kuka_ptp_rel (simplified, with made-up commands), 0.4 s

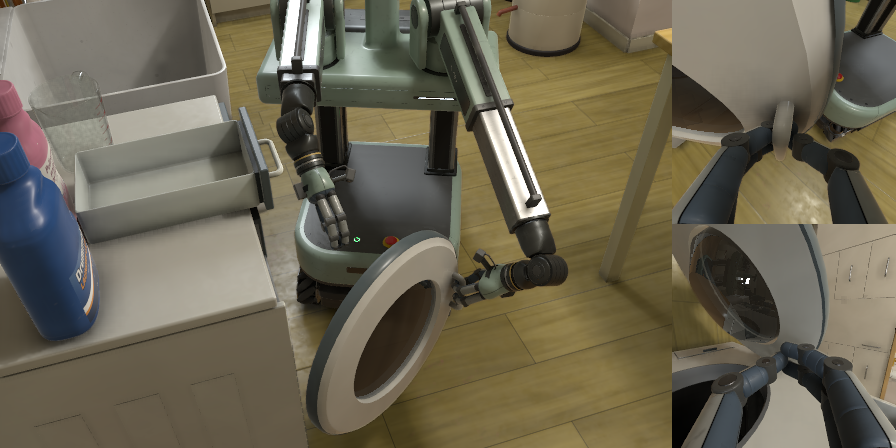R joints -6 83 8 32 -41 -43, 629 -19 675, 64 42 -64, 54 35 77, 0, tips 0 -4 144, 12 4 146, -12 4 146. L joints 22 65 238 30 -103 -52, 523 231 444, -33 -67 -67, -89 45 0, 0, tips 0 5 143, 12 6 139, -12 -13 147. Torso joints 372. Camera 1557 167 1596, -72 -15 -68, -15 99 -5

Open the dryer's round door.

R: PTP_REL {A1 -0.02, A2 -0.34, A3 0.2, A4 0.64, A5 0.55, A6 -0.46}
L: PTP_REL {A1 0.01, A2 0.14, A3 3.7, A4 -0.34, A5 -0.40, A6 -0.30}
L: SET_index({index_x 0.0, index_y -1.3, index_z 1.1})
L: SET_middle({middle_x 0.0, middle_y 1.2, middle_z -0.5})
